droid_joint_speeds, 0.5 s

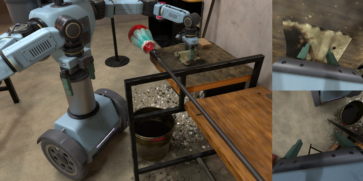R joints 89 64 -70 128 -78 106 -114, 330 -268 800, 0 0 -100, 0 100 0, 110. L joints 77 58 -83 76 85 -84 63, 499 436 633, 0 0 -100, -71 70 0, 53. Torso joints 16. Camera 872 -758 1230, -44 70 -56, 86 50 -6

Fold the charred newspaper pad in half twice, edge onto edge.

[0.00, 0.00, 0.00, 0.00, 0.00, 0.00, 0.00, 0.00, 0.00, 0.00, 0.00, -0.01, 0.00, 0.00, -0.01, 0.64, 0.000]
